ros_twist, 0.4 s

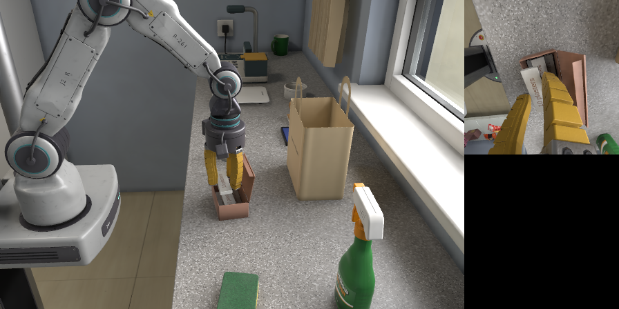R 445 41 75, 0 0 -100, 99 16 0, 38. Camera 430 -754 589, 3 87 -49, 100 -4 -1

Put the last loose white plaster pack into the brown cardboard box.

twist: {linear: {x: 0.021, y: 0.004, z: -0.054}, angular: {x: 0.00, y: -0.01, z: 0.00}}
gripper: {position: 0.053}
